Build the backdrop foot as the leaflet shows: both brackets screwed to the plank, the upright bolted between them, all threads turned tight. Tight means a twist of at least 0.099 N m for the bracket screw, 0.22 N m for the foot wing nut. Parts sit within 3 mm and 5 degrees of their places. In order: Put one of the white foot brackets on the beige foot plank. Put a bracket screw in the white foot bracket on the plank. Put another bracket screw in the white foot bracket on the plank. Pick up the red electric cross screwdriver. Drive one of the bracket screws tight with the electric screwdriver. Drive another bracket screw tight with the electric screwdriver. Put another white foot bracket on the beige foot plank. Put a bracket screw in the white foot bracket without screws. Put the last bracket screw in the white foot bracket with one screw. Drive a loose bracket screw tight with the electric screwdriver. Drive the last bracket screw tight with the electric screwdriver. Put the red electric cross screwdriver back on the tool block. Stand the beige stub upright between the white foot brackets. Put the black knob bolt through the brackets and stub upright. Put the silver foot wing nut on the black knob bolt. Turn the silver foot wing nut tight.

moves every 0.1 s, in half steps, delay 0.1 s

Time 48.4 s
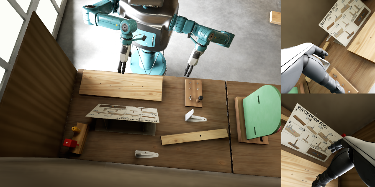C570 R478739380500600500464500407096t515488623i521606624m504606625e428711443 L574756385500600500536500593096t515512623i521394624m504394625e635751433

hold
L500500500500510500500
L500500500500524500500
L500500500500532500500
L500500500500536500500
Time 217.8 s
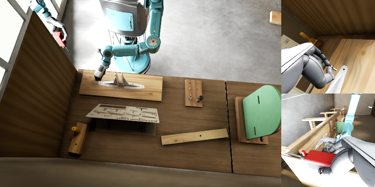C570 R366759436496572431600499492036t515519624i521570625m505571625e333730538 L430796381498600496551504586000t517464606i519446608m507455563e518746418

L487546490506498497500
L499538496
L501524499t501494497i501505497m500499499
L500508500
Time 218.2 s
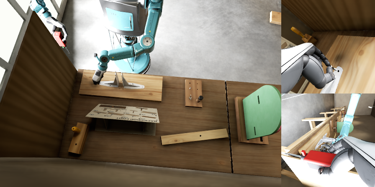C570 R366759436496572431600499492036t515519624i521570625m505571625e333730538 L427805380500600501549499587000t518464607i519446608m507455563e510748420

Lt500495497
L501500501500498500500t500497498i501503498m500500501
Lm500501502
hold
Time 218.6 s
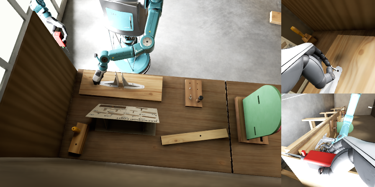C570 R366759436496572431600498492036t515519624i521570625m505571625e333730538 L427805380500600500549500587000t518464606i519446608m507455563e510749420

L500500500m500501502
L501502499497500500500
L501504499493500501500
L501508499493500501500
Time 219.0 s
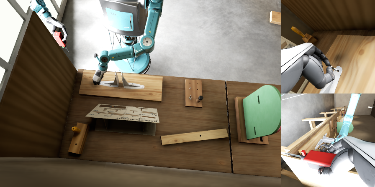C570 R366759436496572431600498492036t515519624i521570625m505571625e333730538 L427805380500600499549501587000t518464606i519446608m507456565e510749420

L501514499
L501514499
L500510500
L500506500
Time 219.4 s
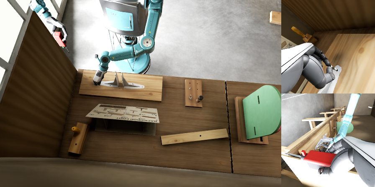C570 R366759436496572431600499492036t515519624i521570625m505571625e333730538 L427808379500600497549503587000t518464606i519446608m507456565e510750420

L500504500
L501502499
L501502499
hold
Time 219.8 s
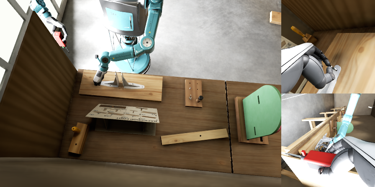C570 R366759436496572431600499492036t515519624i521570625m505571625e333730538 L427809379500600497549503587000t518464606i519446608m507456565e510751420

L500502500
L500504500
L499506501
Rt503533490m499489496 L499506501
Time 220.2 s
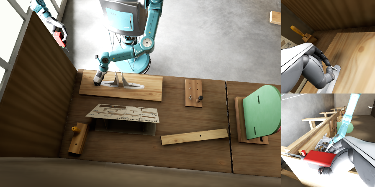C570 R366759436496572431600499492036t515519624i521570625m505571625e333730538 L427810379500600497549503587000t518464606i519446608m507456565e510751420

L500506500
hold
hold
L500500500
hold
